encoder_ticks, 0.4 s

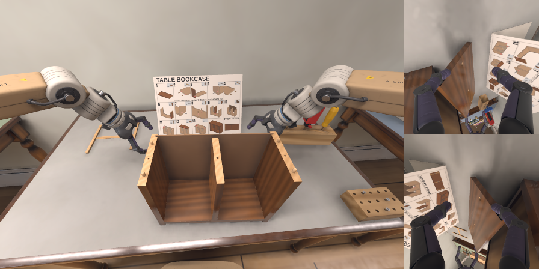R joints 102 33 -113 82 -45 10 -42, 543 -197 144, 30 36 -88, -94 -4 -34, 79, tips 0 -48 146, 0 47 146. L joints 99 36 -107 84 -49 6 -43, 539 210 145, 32 -35 -88, 94 -1 35, 81, tips 0 48 146, 0 -50 146. Torso joints 494. Base. Head 0 44. Camera 106 0 587, 72 0 -70, 0 -100 0
3205,2424,761,2982,1534,2161,1572,79,0,-48,146,0,47,146,3177,2461,825,3005,1485,2121,1555,81,0,48,146,0,-50,146,494,0,0,2048,2047,2548

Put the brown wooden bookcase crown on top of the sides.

3221,2350,764,2824,1516,2259,1549,76,0,-48,147,0,44,147,3198,2387,830,2851,1467,2210,1529,65,0,48,146,0,-44,147,494,0,0,2048,2047,2548
